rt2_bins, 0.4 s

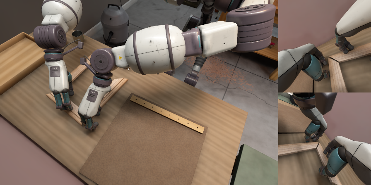R 928 -267 38, 9 7 -99, 78 61 11, 53, tips 21 22 153, 29 100 155, 7 91 153. L 933 -129 22, 3 1 -100, -98 -19 -3, 23, tips 23 -35 154, 30 -78 155, 6 -79 155. Base. Camera 1097 162 640, -49 -28 -83, -53 85 3

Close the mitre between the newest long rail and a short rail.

0 122 132 131 121 138 93 143 128 128 128 129 123 128 127 131 130 129 131 127 127 129 84 208 127 126 128 128 128 128 128 128 128 128 128 128
